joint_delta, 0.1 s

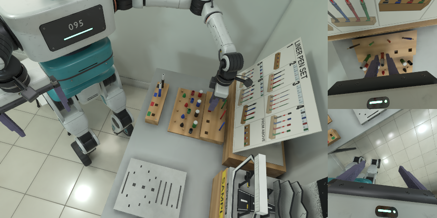R joints -17 133 38 133 -50 73 -122, 297 -224 262, 0 0 -100, 0 -100 0, 128. L joints 90 52 -100 79 -88 80 -118, 526 356 76, 0 0 -100, 58 -82 0, 28. Torso joints 367. Base. Camera 747 -195 817, -38 41 -83, 66 75 7

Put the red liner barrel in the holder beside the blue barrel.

L500501500502496498502500 B500500500
